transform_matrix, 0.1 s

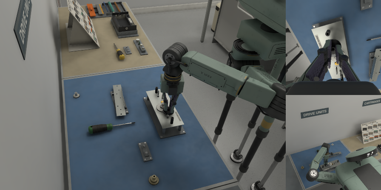R 586 67 119, 0 0 -100, 97 -26 0, 9. Base. Camera 908 737 814, -22 -72 -66, -96 28 2
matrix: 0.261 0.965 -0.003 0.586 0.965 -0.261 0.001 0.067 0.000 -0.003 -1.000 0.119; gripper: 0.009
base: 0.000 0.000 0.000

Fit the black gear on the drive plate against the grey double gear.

matrix: 0.261 0.965 -0.003 0.587 0.965 -0.261 0.001 0.066 0.000 -0.003 -1.000 0.109; gripper: 0.008
